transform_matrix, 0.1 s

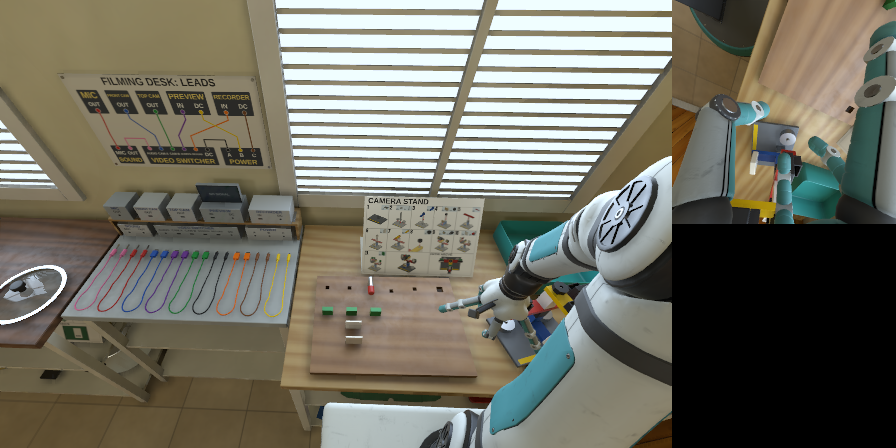R 393 -190 1013, 3 -4 -100, 89 -46 4, 65, tips 0 -40 147, 113 -37 129, 23 33 146, -24 33 147, -112 -36 130. Base. Camera 22 189 1720, 70 3 -71, 4 -100 0
matrix: 0.456 0.889 0.032 0.393 0.890 -0.455 -0.035 -0.190 -0.017 0.044 -0.999 1.013; gripper: 0.065; thumb: 0.000 -0.040 0.147; index: 0.113 -0.037 0.129; middle: 0.023 0.033 0.146; ring: -0.024 0.033 0.147; little: -0.112 -0.036 0.130
base: 0.000 0.000 0.000

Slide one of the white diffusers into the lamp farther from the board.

matrix: 0.575 0.817 0.048 0.399 0.818 -0.574 -0.028 -0.128 0.004 0.056 -0.998 0.994; thumb: 0.000 -0.041 0.146; ring: -0.024 0.033 0.146; little: -0.113 -0.037 0.129
